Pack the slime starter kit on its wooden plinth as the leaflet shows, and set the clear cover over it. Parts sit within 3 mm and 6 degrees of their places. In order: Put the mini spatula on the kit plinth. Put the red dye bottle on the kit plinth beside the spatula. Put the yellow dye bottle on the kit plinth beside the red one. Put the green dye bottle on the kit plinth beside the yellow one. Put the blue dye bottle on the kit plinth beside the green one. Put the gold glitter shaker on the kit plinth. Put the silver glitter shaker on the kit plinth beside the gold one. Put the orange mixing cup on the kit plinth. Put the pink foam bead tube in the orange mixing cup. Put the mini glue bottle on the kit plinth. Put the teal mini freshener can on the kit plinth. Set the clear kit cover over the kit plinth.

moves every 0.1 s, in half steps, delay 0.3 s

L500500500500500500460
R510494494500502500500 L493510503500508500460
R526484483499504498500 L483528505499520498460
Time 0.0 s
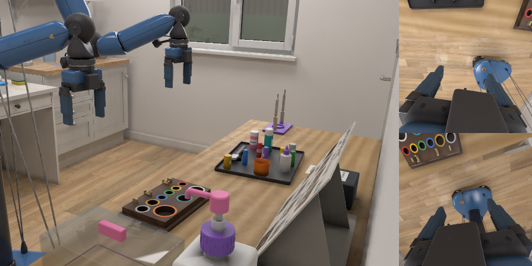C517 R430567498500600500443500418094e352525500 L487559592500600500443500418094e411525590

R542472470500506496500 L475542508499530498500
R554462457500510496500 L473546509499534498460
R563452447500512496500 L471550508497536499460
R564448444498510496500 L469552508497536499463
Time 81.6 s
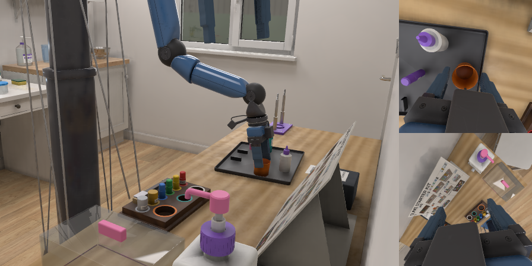C517 R520507425513599491407508463094e452478474 L561615551519598490454500411068e482529588

L499500503500500500482
hold
hold
hold
hold
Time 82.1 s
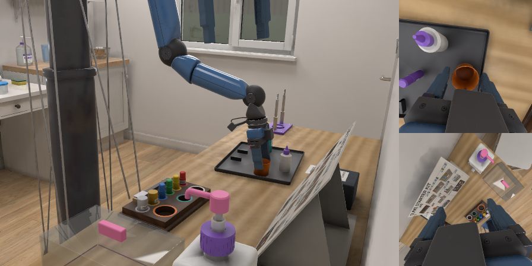C517 R520507425513599491407508463094e452478474 L561616551519598490454500411068e482529587

hold
L497486499
L496466495
L481454480500500500496
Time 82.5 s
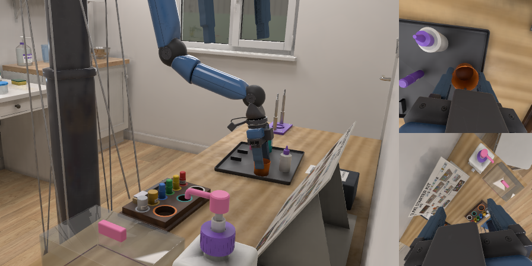C517 R520507425513599491407508463094e452478474 L561616551519598490454500411053e482529587

L456456455
L437468435
L429484425
L427496422
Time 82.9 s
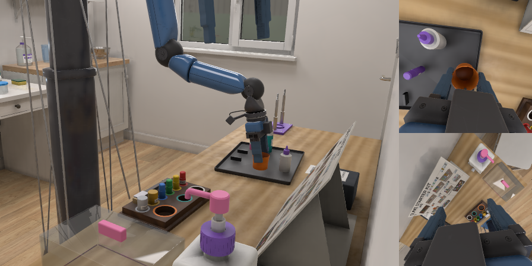C517 R520507425513599491407508463094e452478474 L558609548519598490454500411053e479530588

L425502422498500501500
L427502422
L427500422
L425500422
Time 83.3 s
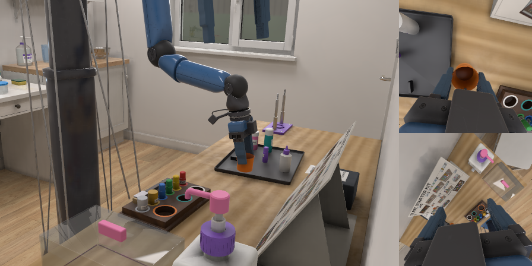C517 R520507425513599491407508463094e452478474 L540606529520598490454501411053e472531588

L425500420
L425500420
L425500420
L427500422
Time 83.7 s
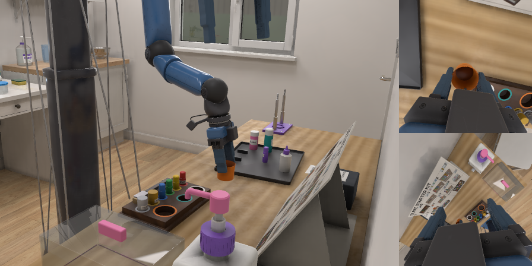C517 R520507425513599491407508463094e452478474 L526606514520598490454500411053e471531586

L427500422
L425502422
L425500422
L430500427
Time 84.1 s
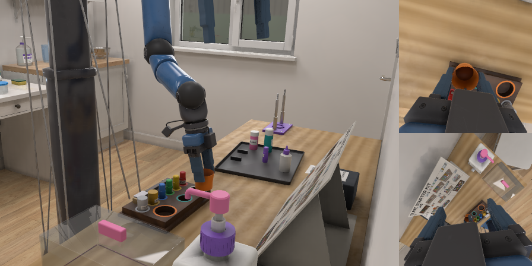C517 R520507425513599491407508463094e452478474 L509606497520598490454500411053e471529577

L437502435
L449506447
L463508461
L478510477
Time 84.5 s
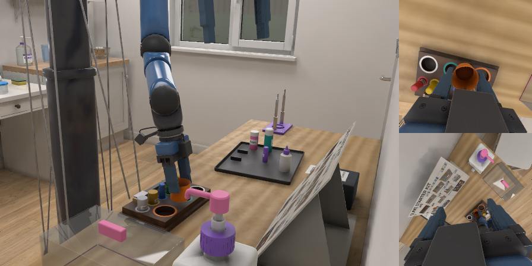C517 R520507425513599491407508463094e452478474 L492607479520598490454500411053e469524560

L492508490
L497506499
L500502500
hold
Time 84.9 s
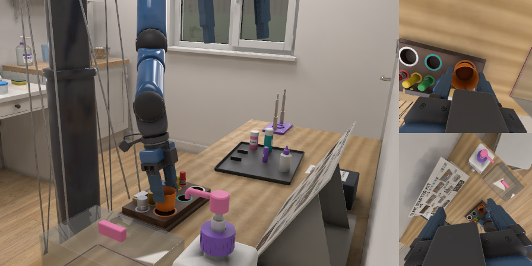C517 R520507425513599491407509463094e452478474 L486609473519598490454500411053e468521553

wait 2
L500502500
L500506500
L500510500
L500512500
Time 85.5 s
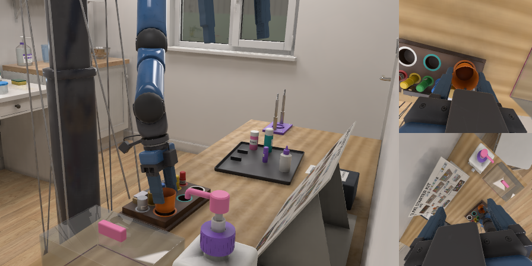C517 R520507425513599491407509463094e452478474 L486609473519598490454500411053e468520552

L500516500
L500520500
L500518500
L498512501
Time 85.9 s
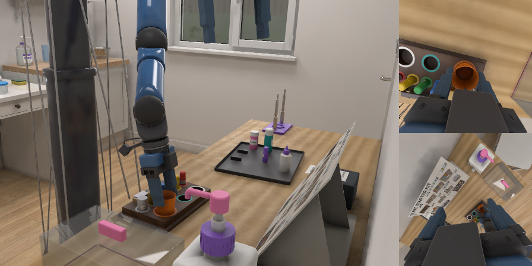C517 R520507425513599491407508463094e452478474 L486611473519598490454500411053e468519551

hold
L500500500
hold
hold
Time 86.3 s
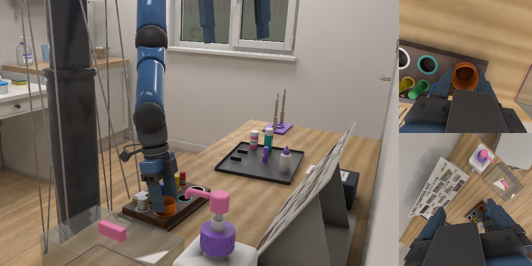C517 R520507425513599491407509463094e452478474 L486615473519598490454500411053e469518548

L500500500500500500510
L500500500500500500508
hold
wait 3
L500488500
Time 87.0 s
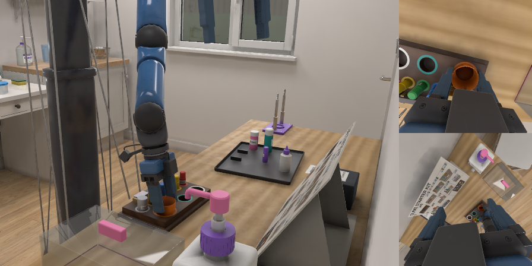C517 R520507425513599491407508463094e452478474 L486615473519598490454500411054e469518548

L501466502
L507446517503500503500
L517432536504500505500
L528438560
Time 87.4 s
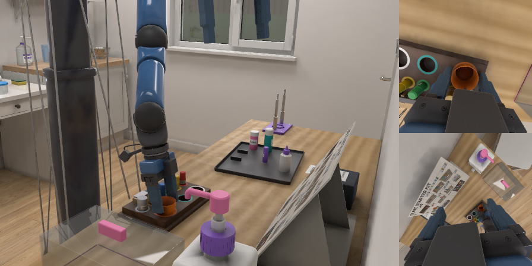C517 R520507425513599491407508463094e452478474 L486614472519598489454499411061e469518548

L542462582502500504500
L549482595504500505500
L552494597504500505500
L552500597503500503484
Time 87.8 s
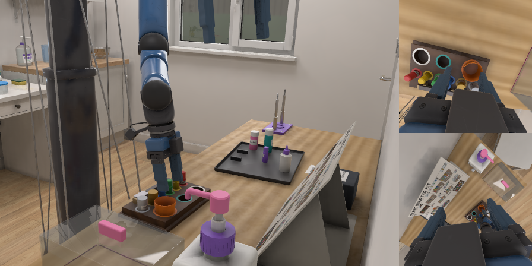C517 R520507425513599491407509463094e452478474 L490601480517598491454500411061e469525562

L551500598503500503500
L551500598
L551500598501498502500
L551498598503498501500
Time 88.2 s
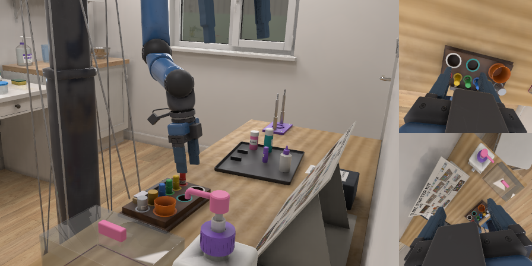C517 R520507425513599491407508463094e452478474 L501599501513599493454500411061e469530580

L552498597503500501500
L552500597
L552500596
L552498596
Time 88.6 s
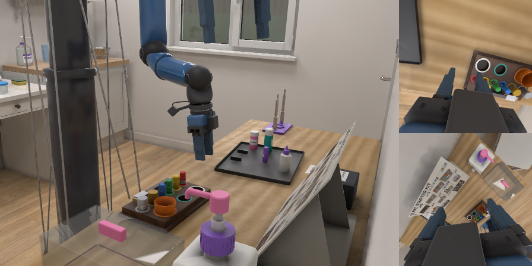C517 R520507425513599491407509463094e452478474 L513598522511599493454499411045e465531594

L551498598
L552500597
L552500597501500497500
L554498597500500496500
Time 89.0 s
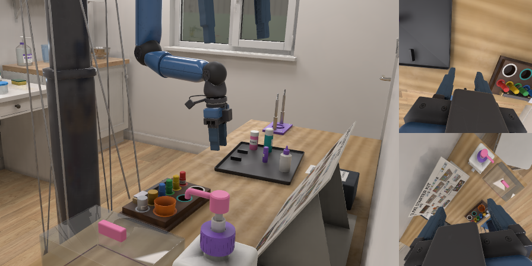C517 R520507425513599491407509463094e452478474 L524598543510599493454499411045e459531600

L554498597
L554498597500500496500
L553498595500500496500
L553498595500498496500
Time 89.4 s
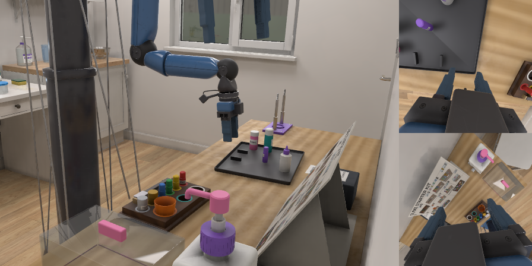C517 R520507425513599491407509463094e452478474 L536598565511599493454499411045e456531599

L554498597500498494500
L553500595500500494500
L552500591500500496500
L546500581500500496500
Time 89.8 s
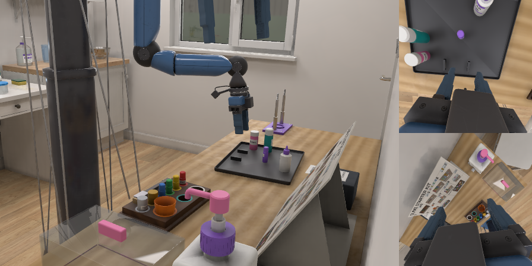C517 R520507425513599491407509463094e452478474 L548597585514599492454499411045e460531596

L538504567
L528508549499500498500
L516512530
L506512515501498497500
